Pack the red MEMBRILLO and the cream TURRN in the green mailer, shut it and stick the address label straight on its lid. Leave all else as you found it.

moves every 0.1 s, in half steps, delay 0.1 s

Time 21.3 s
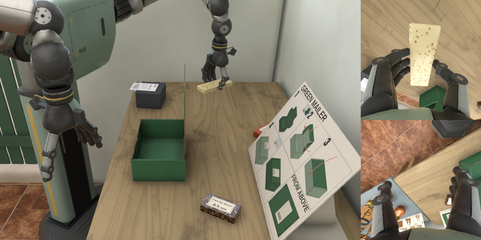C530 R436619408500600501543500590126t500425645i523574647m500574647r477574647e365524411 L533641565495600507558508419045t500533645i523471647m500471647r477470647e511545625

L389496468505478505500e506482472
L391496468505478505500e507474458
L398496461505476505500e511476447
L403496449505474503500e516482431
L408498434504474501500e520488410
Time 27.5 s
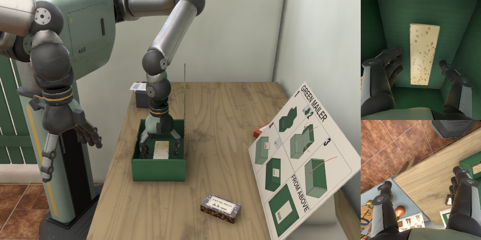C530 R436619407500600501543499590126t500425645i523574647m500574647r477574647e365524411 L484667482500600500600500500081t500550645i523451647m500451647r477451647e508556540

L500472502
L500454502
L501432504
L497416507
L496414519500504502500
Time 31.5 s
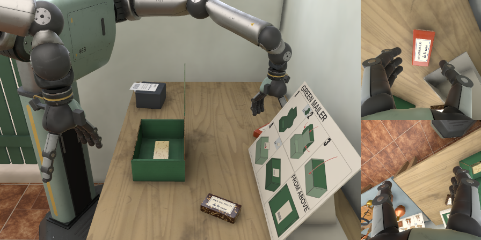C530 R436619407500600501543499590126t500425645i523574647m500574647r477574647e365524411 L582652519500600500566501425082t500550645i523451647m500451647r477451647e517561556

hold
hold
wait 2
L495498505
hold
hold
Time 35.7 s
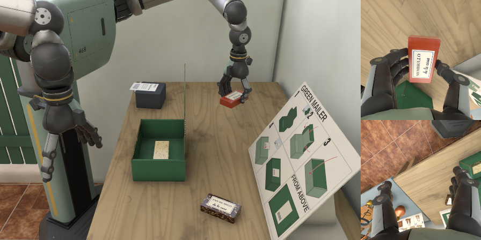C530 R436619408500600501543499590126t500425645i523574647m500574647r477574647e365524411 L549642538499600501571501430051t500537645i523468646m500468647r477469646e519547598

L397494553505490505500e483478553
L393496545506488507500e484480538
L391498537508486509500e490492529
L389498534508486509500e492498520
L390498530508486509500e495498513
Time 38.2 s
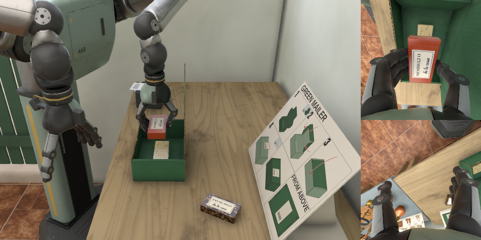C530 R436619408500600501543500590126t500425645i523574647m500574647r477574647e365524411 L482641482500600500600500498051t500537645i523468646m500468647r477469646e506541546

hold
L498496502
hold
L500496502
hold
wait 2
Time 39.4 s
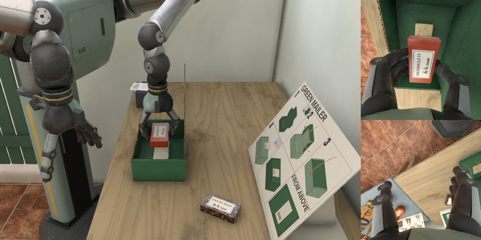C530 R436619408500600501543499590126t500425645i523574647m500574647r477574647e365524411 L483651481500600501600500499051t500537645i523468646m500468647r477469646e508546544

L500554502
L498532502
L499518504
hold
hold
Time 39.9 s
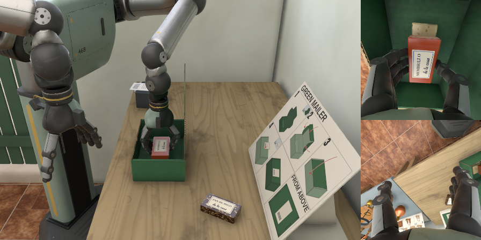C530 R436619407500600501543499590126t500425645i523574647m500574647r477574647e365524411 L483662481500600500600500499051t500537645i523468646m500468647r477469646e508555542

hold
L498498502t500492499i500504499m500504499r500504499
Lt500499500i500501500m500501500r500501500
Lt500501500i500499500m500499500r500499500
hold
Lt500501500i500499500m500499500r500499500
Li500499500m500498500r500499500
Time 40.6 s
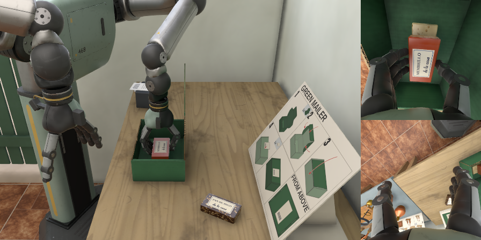C530 R436619407500600501543499590126t500425645i523574647m500574647r477574647e365524411 L483662481500600500600500499055t500540645i523467646m500467647r477467647e508555542

Lt500505500i500495500m500495500r500495500
Lt500509500i500490500m500490500r500490500
Lt500508500m500491500r500490500
Lt500504500
Lt500500499i500497500m500497500
Lt500499500
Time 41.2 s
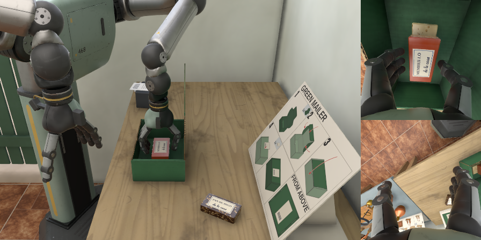C530 R436619407500600501543499590126t500425645i523574647m500574647r477574647e365524411 L483662481500600500600500499072t500546645i523457646m500457647r477456647e508555542

Lt500499500
hold
L500496502
L500492502
L498480502
L498462502
L499442504e496460509
L498422509
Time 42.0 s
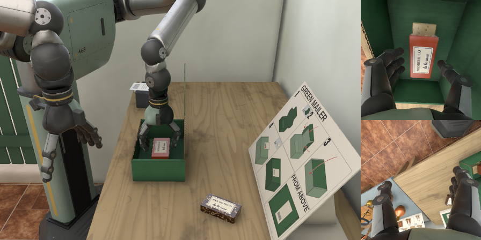C530 R436619407500600501543499590126t500425645i523574647m500574647r477574647e365524411 L484658481500600500600500499072t500546645i523457647m500456647r477456647e508553543

L495414524
L494418546
L490428570e511448561
L488440588e505436573
L487454601e505444581
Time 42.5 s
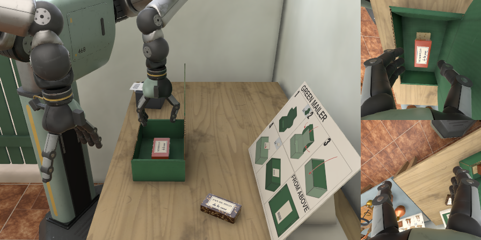C530 R436619407500600501543499590126t500425645i523574647m500574647r477574647e365524411 L482637490500600500600500499072t500546645i523457647m500456647r477456647e510539554

L490464606502500500500e510464586
L494476606e514482587
L497488603e515494589
L500496586e510500576
L501500563
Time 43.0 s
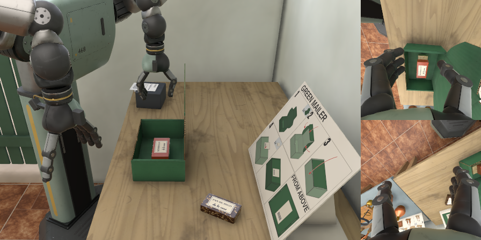C530 R436619408500600501543499590126t500425645i523574647m500574647r477574647e365524411 L480629517500600500600500499072t500546645i523456647m500456647r477456647e512529578

L500500537
hold
hold
hold
L499500504
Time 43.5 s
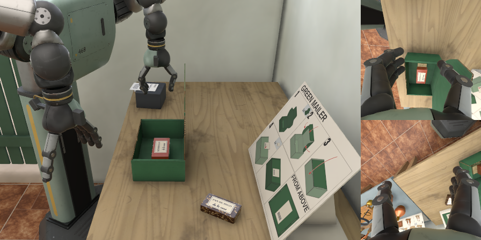C530 R436619407500600501543499590126t500425645i523574647m500574647r477574647e365524411 L480628526500600500600500499072t500546645i523457647m500456647r477456647e513530586

B499498502
B495492507
B489483513
B482474520
B477466527
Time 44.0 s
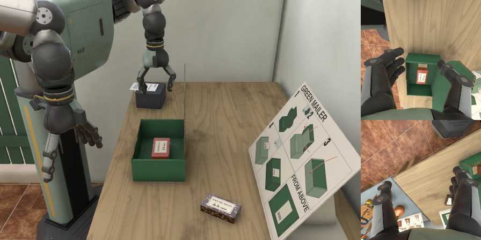C530 R437618407500600500541500591126t500425645i523574647m500574647r477574647e364524408 L477629526499600500600501501072t500546645i523457647m500456647r477456647e509530587

L493496497 B473458533
B470452538
B467448541
B465445544
B465444544
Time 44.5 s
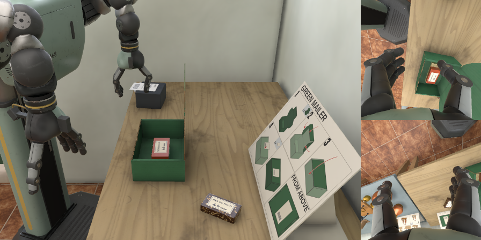C530 R430619398500600500529500596126t500425645i523574647m500574647r477574647e358524390 L455629521499600500599501514072t500546645i523457647m500456647r477456647e479530585

B465443545
B466445544
B468449541
B470453537
B474460532
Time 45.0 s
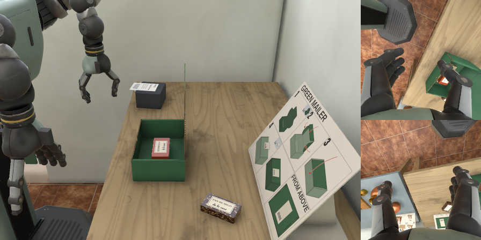C530 R424619384500600501513499599126t500425645i523574647m500574647r477574647e356524366 L428628511500600501595500530072t500546645i523456647m500456647r477456647e442530579

B478467527
B483474521
B488482514
B494492507
hold
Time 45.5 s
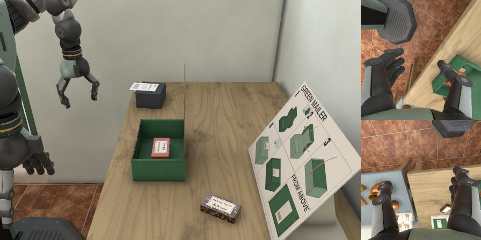C530 R422619377500600501503499600126t500425645i523574647m500574647r477574647e356524352 L414628503500600500592500539072t500546645i523456647m500456647r477456647e421530572

hold
hold
hold
hold
hold
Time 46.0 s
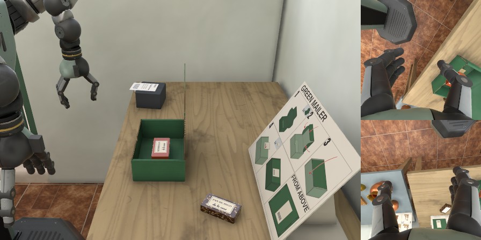C530 R422619378500600500503500600126t500425645i523574647m500574647r477574647e355524352 L414629504499600500592501539072t500546645i523456647m500456647r477456647e421530572

hold
hold
hold
hold
R496498497
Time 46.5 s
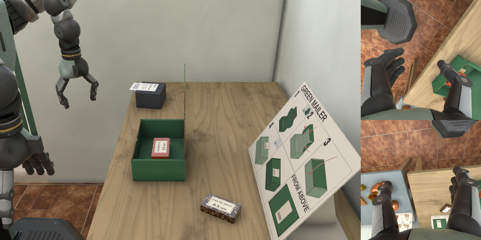C530 R422619377500600501503499600126t500425645i523574647m500574647r477574647e355524352 L414629503499600500592500539072t500546645i523456647m500456647r477456647e421530572

R495498495502500498500
R495498493
R494498491503500496500
R494498489505500497500e483508494
R492498488505500497500
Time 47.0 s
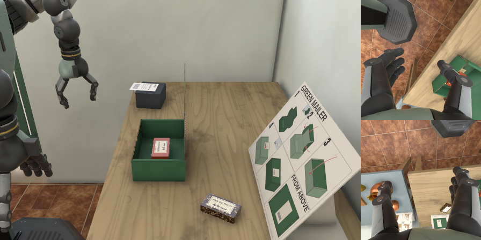C530 R421619375501600502503498600126t500425645i523574647m500574647r477574647e353526350 L414629503499600500592500539072t500546645i523456647m500456647r477456647e421530572

R490498488505498497500
R490502488507498495500
R491504486509498496500
R493506486509496496500
R492508490509494494500
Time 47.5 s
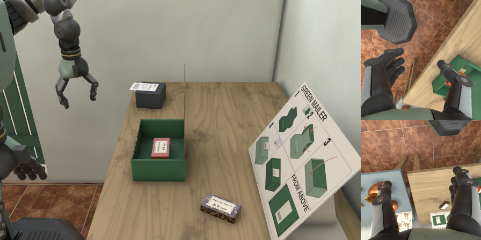C530 R420619372504599509501491600126t500425645i523574647m500574647r477574647e346531347 L414629503499600500592500539072t500546645i523456647m500456647r477456647e421530572

R493510493509494494500
R495510497511492494500e481536484
R494514499514492493500e481544484
R497518504514490493500e483546484
R500518508514486493500e491550484
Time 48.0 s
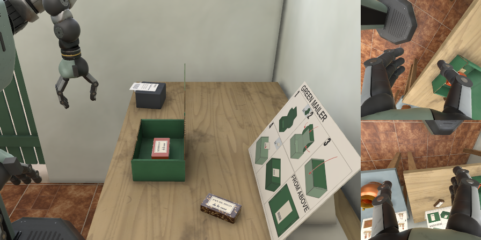C530 R419623370509597521494480598126t500425645i523574647m500574647r477574647e339540343 L414628503499600500592500539072t500546645i523457647m500456647r477456647e421530572

R503518513512484490500e493554484
R507520518512484490500e497556485
R510522522514480491500e507554487
R513520527514478491500e513552488
R516518532513476488500e518550491
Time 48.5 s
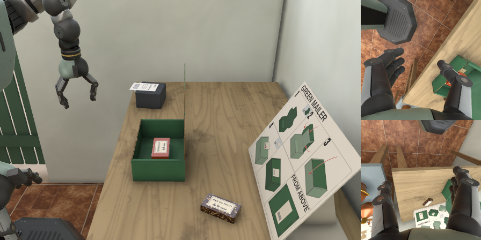C530 R421629374513593535477468592126t500425645i523574647m500574647r477574647e338554340 L414629503499600500592500539072t500546645i523456647m500456647r477456647e421530572

R521516537511474488500e524550491
R523514539509474487500e532544494
R524514542509472487500e536540495
R526510542507470487500
R524506544506470489500
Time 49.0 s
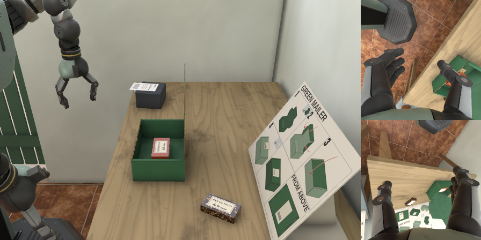C530 R427633384513587548452463580126t500425645i523574647m500574647r477574647e344566338 L414629503499600500592500539072t500546645i523456647m500456647r477456647e421530572

R524502544505468487500
R524500542503468486500e548514504 Le500500498
R525498538498468487500e550504504
R529494539497464485500e558498508
R527492536495464485500e555496509
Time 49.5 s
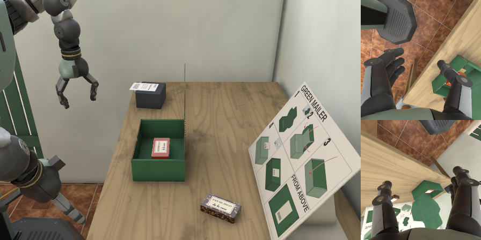C530 R433634394507584553428467561126t500425645i523574647m500574647r477574647e355571338 L414628503499600500592500539072t500546645i523456647m500456647r477456647e421529572

R523490529495468487500e547490510
R520490524494470489500e545482509
R519488518492472488500e542476513
R518486512490474490500e540472512
R516484509490476490500e536470513
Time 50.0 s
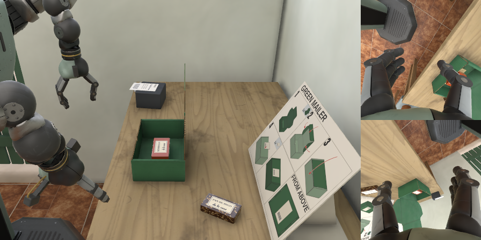C530 R440633401502586550409480537126t500425645i523574647m500574647r477574647e368567341 L414629503499600500592500539072t500546645i523456647m500456647r477456647e421529572

R515482505490478490500e530472512
R512482500489478492500e528470512 L498498502
R511484496489480492500e526470513
R511482496489482492500e520466512
R511482494489484494500e520468512
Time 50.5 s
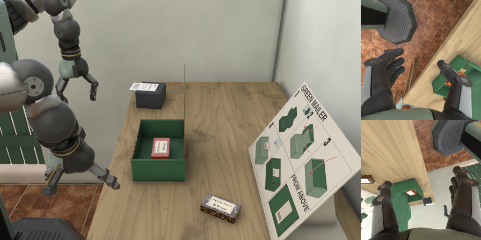C530 R445629401499591542402491518126t500425645i523574647m500574647r477574647e376559344 L414628503499600500592500539072t500546645i523457647m500456647r477456647e421529572

R510482492489488494500e516472511
R508484491491488494500e512474511
R506484493493490496500e509476508
R504486493493492496500e510478510
R504488493493494496500e507480507
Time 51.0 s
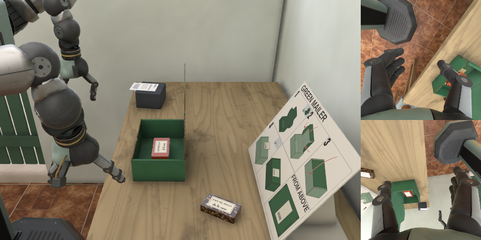C530 R447625398499594534400497506126t500425645i523574647m500574647r477574647e379552347 L414629503499600500592500539072t500546645i523456647m500456647r477456647e421529572

R503490495495494497500e507484507
R501492496496496497500
R500494498
R498496502498498500500
hold
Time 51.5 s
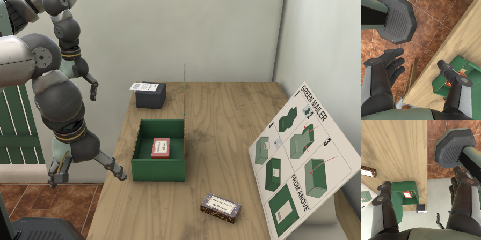C530 R449623396501595530400500501126t500425645i523574647m500574647r477574647e379549348 L414629503499600500592500539072t500546645i523456647m500456647r477456647e421529572

hold
R498498502
hold
hold
R495496503
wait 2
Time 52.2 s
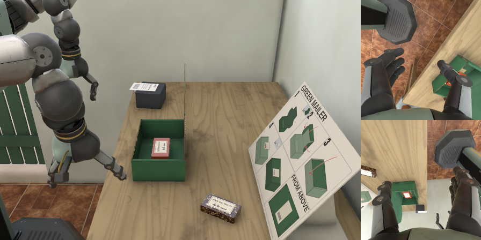C530 R448623396500596529400500501126t500425645i523574647m500574647r477574647e379548348 L414629503499600500592500539072t500546645i523457647m500456647r477456647e421529572

R499496504 L500498502i500501500r500501500
R510494512t500503500i500496500m500496500r500496500 L513496507498502500500t500496500i500504500m500504500r500504500
R526490524t500507500i500493500m500493500r500493500 L532490515496506499500t500493500i500507500m500507500r500507500
R547486542t500510500i500491500m500491500r500491500 L558484524492510498500t500490500i500510500m500510500r500510500
R564480558t500510500i500490500m500490500r500490500 L579480532488514498500t500488500i500511500m500511500r500511500
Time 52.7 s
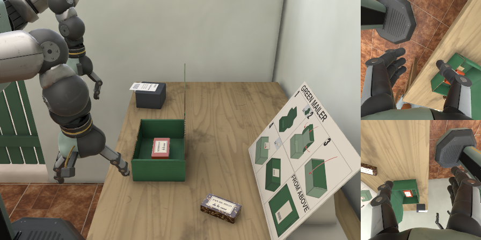C530 R452621399500596529400500501121t500430646i523568647m500568647r477568647e382547350 L419627505500600498593501536064t500542645i523461647m500461647r477461647e420530575

R574476568t500509500i500490500m500490500r500490500 L592476537488516498500t500488500i500512500m500512500r500512500e476510558
R579476571500502500500t500507499i500489499m500489499r500489499 L598472538488518498500t500488500i500512500m500512500r500512500e476506546
R580476569t500506499i500489499m500489499r500489499 L599472536487518495500i500502500m500503500r500506500e480508537
R580474569t500506500i500489500m500489500r500489500 L599472536487518495500t500495499i500502499m500503499
R581474572t500507499i500490500m500490500r500490500 L599472536487518495500t500499500i500501500m500502500r500501500
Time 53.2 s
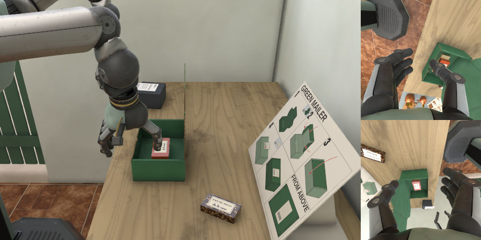C530 R474616417500596529400499501092t500441645i523551646m500551646r477551646e402540366 L446621515501599486598502521036t500527645i523474647m500474647r477475647e413533589

R580476569t500508499i500489500m500489500r500489500 L599474536486516497500t500497500i500505500m500505500r500504500
R579480565t500509500i500489500m500489500r500489500 L603474537486516497500t500497500
R574486558t500510500i500488500m500488500r500488500 L599474536489518496500t500495499i500501500m500502500e513496478
R567496544t500510500i500488500m500488500r500488500 L600472531489516496500t500489497i500504499m500504499r500505499e522490462
R555506530t500510500i500488500m500488500r500488500 L600474520491514496500t500499500i500501500m500501500r500501500
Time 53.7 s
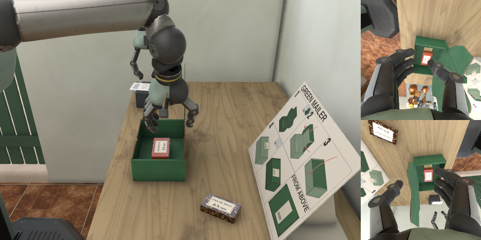C530 R496611435500596529400499501065t500453645i523535646m500535646r477535646e420537394 L474614525500597475600502505027t500523644i523478646m500479647r477479647e413534590

R540510516t500510500i500488500m500488500r500488500 L599484506495510497500r500499500
R523510507t500510500i500495500m500495500r500495500 L597490493496504497500
R508504500t500511500i500495500m500495500r500495500 L582500486m500499500
Rt500512500 L564508485
Rt500512500 L542510486
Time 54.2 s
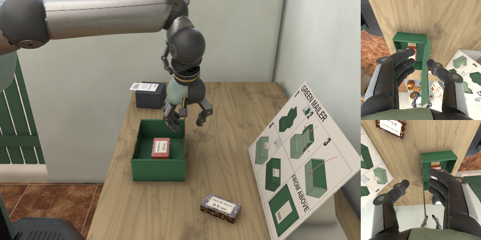C530 R504613438500596529400500501039t500467645i523523647m500523647r477523647e426540410 L499612526499596470600501499025t500522644i523479646m500479646r477479646e424535570

Rt500503500i500497500m500497500r500497500 L524508491
Rt500510496i500493498m500493498r500493498 L509504498
Rt500502500i500500501m500500501r500500501
Rt500504499i500499500m500499500r500499500
Rt500509498i500497499m500497499r500497499
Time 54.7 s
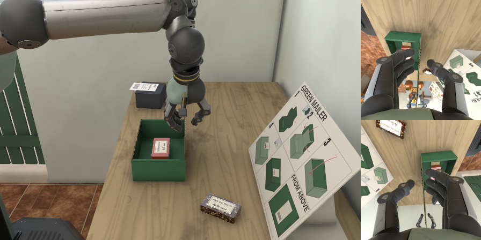C530 R504613438500596529400500501024t500477644i523519646m500519646r477519646e426540410 L505613524500596471600500499026t500522645i523479646m500479646r477479646e428537561

Rt500500501i500502500m500502500r500502500
hold
hold
Rt500498501
hold
R492500498 L494500499
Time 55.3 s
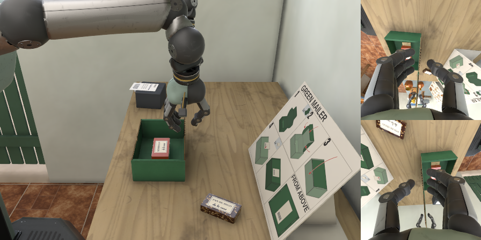C530 R504613438500596529400500501025t500478645i523520646m500520646r477520646e426540410 L505613524500596471600500499026t500522645i523479646m500479646r477479646e428537561

L494502499
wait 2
L496498499
Rt500502500i500499500m500499500r500499500 L496500499t500499500i500501500m500501500r500501500
R494506499502500500500t500505500i500495500m500495500r500495500 L496506499500502500500t500496500i500504500m500505500r500505500
R492514498502498500500 L496514501
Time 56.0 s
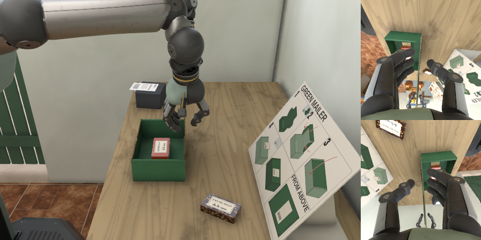C530 R504613438500596529400500501025t500478645i523521646m500521646r477521646e426540409 L505614524500596471600500499026t500522645i523479646m500479646r477479646e428537562

R494528501t500505500i500495500m500495500r500495500 L496526497500502500500t500496500i500504500m500505500r500505500
R495536505500498500500t500505500i500495500m500495500r500495500 L497534493t500496500i500504500m500505500r500505500
R494542509t500505500i500495500m500495500r500495500 L498540491t500496500i500504500m500505500r500505500
R496540511t500505500i500495500m500495500r500495500 L496538489t500496500i500504500m500505500r500505500
R496526507t500505500i500495500m500495500r500495500 L496526491t500496500i500505500m500505500r500505500
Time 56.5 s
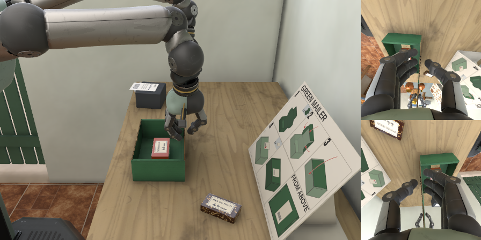C530 R503621439499596529400499500011t500485645i523513647m500513647r477513647e427544407 L505621523499596471600500497013t500517645i523485646m500486647r477486647e429542562

R495512503t500505500i500495500m500495500r500495500 L495512495t500496500i500505500m500505500r500505500
R494502501t500505500i500495500m500495500r500495500 L496504499t500496500i500505500m500505500r500505500
R494500501500502500500t500505500i500495500m500495500r500495500 Lt500496500i500505500m500505500r500505500
R492500500500510500500t500504498i500498499m500498499r500498499 L492498500500490500500t500496500i500505500m500504500r500502500
R487502502500522500500t500513493i500494497m500495497r500495497 L486498499500476500500t500500499i500500499m500501499
